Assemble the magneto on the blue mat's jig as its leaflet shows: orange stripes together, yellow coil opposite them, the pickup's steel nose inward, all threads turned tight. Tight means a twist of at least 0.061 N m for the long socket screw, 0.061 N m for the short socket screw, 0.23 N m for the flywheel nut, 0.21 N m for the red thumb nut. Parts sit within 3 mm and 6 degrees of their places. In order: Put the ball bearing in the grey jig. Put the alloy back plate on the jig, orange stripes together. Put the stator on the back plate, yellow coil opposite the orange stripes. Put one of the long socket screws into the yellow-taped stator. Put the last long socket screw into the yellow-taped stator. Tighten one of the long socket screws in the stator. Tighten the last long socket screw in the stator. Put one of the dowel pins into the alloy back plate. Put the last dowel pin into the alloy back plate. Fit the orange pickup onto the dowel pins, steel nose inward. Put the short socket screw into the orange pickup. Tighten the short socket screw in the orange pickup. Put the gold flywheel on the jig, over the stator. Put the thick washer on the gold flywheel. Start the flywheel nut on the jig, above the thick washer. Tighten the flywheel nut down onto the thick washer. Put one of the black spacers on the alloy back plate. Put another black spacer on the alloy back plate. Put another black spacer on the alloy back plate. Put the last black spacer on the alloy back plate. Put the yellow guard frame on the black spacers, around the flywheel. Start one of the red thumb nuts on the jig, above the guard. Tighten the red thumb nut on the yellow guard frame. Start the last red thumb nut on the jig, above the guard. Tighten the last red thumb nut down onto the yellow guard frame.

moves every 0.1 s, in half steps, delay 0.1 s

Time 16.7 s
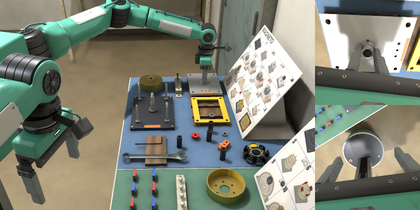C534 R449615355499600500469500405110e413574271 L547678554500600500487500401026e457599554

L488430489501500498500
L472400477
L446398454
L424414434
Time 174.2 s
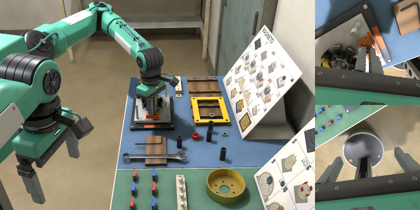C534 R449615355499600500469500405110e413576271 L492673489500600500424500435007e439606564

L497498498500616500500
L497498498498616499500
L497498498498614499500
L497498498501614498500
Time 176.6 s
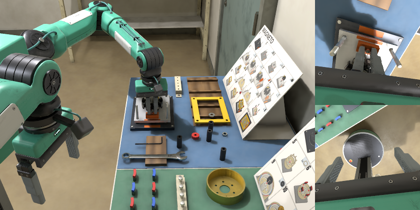C534 R449615355499600500469500405110e413576271 L492673488500600500406500467013e439605564

L497498498500384500500
L498498499500386500500
L498498499499386502500
L498498499499384502500
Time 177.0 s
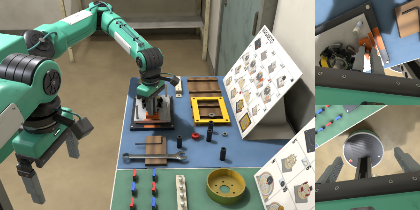C534 R449615355499600500469500405110e413576271 L492673488500600500465500406013e439606564

L497498501500384500500
L497498501500386500500
L498498499500386500500
L498498499500384500500
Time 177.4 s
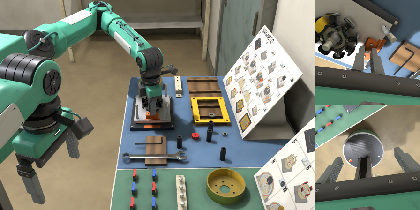C534 R449615355499600500469500405110e413576271 L492673488500600500540500409013e439605564

L497498498500384500500
L497496498500384500500
L498496499500392500500
L497498501500434500500
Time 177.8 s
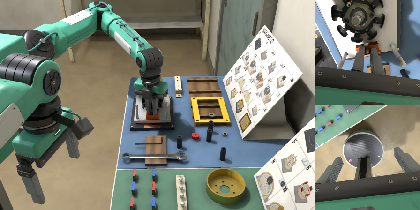C534 R449615355499600500469500405110e413576271 L491673488500600500596500474013e439606564

L497498501500478500500
L498498499
hold
L498498499500508500487
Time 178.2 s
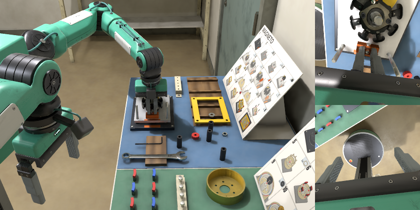C534 R449615355499600500469500405110e413576271 L492673488500600500600500503013e439606564

L498498499500550500500
L498498499498592499500
L498498499498612499500
L498498499501616498500
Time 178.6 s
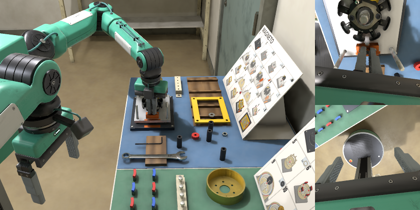C534 R449615355499600500469500405110e413576271 L492673488500600500594500467007e439606564

L498498499501616498500
L498498499500614500500
L498498499500614500500
L498498499499616497500
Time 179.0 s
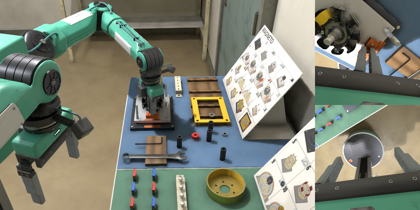C534 R449615355499600500469500405110e413576271 L492673488499600500524500403007e439606564

L498498499499616497500
L498498499501616498500
L498498499500616500500
L498498499500614500500
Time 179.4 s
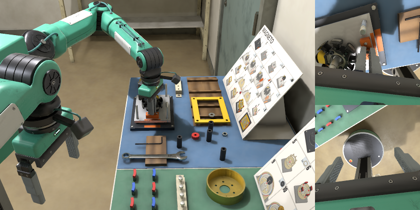C534 R449615355499600500469500405110e413576271 L492673488500600500449500414007e439606564

L498498499501614498500
L498498499501616498500
L498498499501616498500
L498498499499616497500
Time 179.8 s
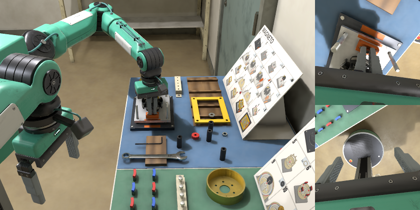C534 R449615355499600500469500405110e413576271 L492673488499600500400499496007e439606564

L498498499498616499500
L498498499500614500500
L498496499501614498500
L498496499499616497500
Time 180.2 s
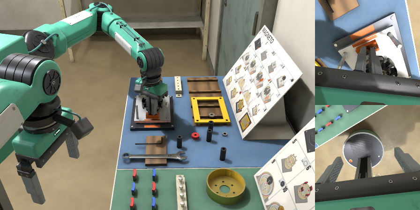C534 R449615355499600500469500405110e413576271 L492673488499600500433499574007e439607563

L498496499499616497500
L498496499501616498500
L498496499500616500500
L498496499500598500510
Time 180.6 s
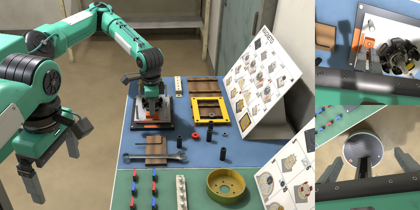C534 R449615355499600500469500405110e413576271 L492673488500600500504500600007e439606564

L498496499500516500506
L496498499500430500500
L496498499500392500500
L498498499500384500500
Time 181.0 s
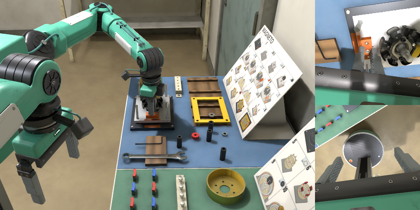C534 R449615355499600500469500405110e413576271 L492673488500600500519500598013e439606564

L498498499500384500500
L498498499500386500500
L497498501500386500500
L497498501500384500500
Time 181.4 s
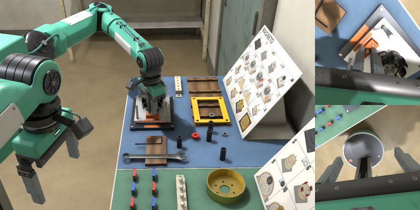C534 R449615355499600500469500405110e413576271 L492673488500600500437500577013e439606564

L497498498500384500500
L497498498500384500500
L498498499500384500500
L498498499499384502500
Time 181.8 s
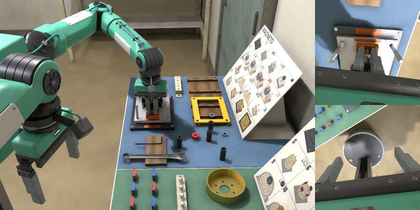C534 R449615355499600500469500405110e413576271 L491673488500600500400500500013e439606564

L498498499499386502500
L498498499500386500500
L498498499500384500500
L497498501500384500500
